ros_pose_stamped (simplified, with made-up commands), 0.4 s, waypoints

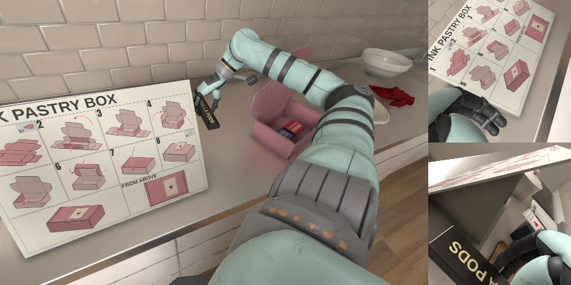R 374 -477 135, 1 0 -100, 55 83 0, 32, tips 13 17 104, 18 61 105, 3 62 105. L 348 165 183, 0 -1 -100, -50 87 0, 42, tips 12 -12 105, 17 -67 105, 3 -67 105. Base. Head -55 42. Camera 95 -70 498, 35 -61 -71, -82 -57 9
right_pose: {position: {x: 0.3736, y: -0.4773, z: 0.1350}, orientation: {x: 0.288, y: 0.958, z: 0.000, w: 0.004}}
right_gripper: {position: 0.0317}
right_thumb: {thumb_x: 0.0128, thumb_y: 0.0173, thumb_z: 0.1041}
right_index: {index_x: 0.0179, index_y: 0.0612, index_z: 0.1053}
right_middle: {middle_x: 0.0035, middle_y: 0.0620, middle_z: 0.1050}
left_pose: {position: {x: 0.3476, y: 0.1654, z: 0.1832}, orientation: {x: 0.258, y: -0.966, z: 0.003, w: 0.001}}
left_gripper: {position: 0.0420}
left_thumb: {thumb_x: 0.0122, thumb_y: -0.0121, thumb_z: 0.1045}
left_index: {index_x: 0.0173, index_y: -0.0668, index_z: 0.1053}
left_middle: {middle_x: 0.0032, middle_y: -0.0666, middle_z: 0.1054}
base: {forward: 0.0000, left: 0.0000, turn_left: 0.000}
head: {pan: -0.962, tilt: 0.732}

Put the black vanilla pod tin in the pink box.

right_pose: {position: {x: 0.2487, y: -0.4547, z: 0.1366}, orientation: {x: 0.366, y: 0.931, z: 0.000, w: -0.001}}
right_gripper: {position: 0.0173}
right_thumb: {thumb_x: 0.0137, thumb_y: 0.0281, thumb_z: 0.1022}
right_index: {index_x: 0.0176, index_y: 0.0541, index_z: 0.1040}
right_middle: {middle_x: 0.0035, middle_y: 0.0590, middle_z: 0.1042}
left_pose: {position: {x: 0.3480, y: 0.1653, z: 0.1830}, orientation: {x: 0.259, y: -0.966, z: 0.003, w: 0.001}}
left_gripper: {position: 0.0423}
left_thumb: {thumb_x: 0.0124, thumb_y: -0.0119, thumb_z: 0.1045}
left_index: {index_x: 0.0173, index_y: -0.0670, index_z: 0.1053}
left_middle: {middle_x: 0.0032, middle_y: -0.0668, middle_z: 0.1055}
base: {forward: 0.0001, left: 0.0000, turn_left: 0.000}
